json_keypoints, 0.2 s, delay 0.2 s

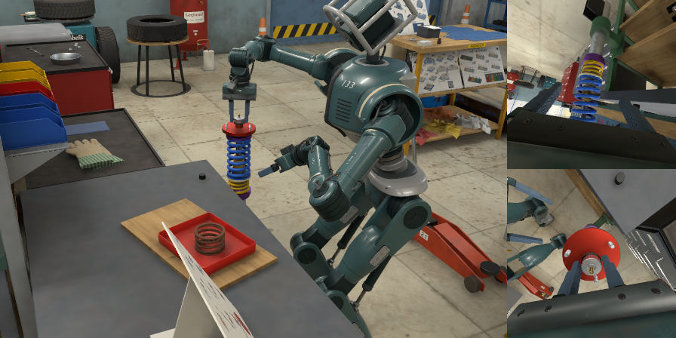R 415 -160 979, 1 0 -100, 97 -23 1, 39. L 319 -42 843, 50 -63 -59, 78 63 -1, 105. Base. Camera 680 1502 1602, -17 -88 -43, -98 18 2
{"right": {"points": [414.2, -159.6, 1099.3, 386.8, -153.3, 979.0, 444.0, -166.7, 979.6]}, "left": {"points": [258.3, 33.7, 913.5, 367.4, -2.8, 842.2, 269.7, -81.5, 843.2]}, "base": [0.0, 0.0, 0.000]}

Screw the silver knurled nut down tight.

{"right": {"points": [415.4, -159.4, 1099.4, 392.5, -177.6, 979.4, 438.8, -141.5, 979.4]}, "left": {"points": [258.3, 33.7, 913.5, 367.5, -2.8, 842.2, 269.8, -81.4, 843.2]}, "base": [-0.1, -0.2, 0.000]}
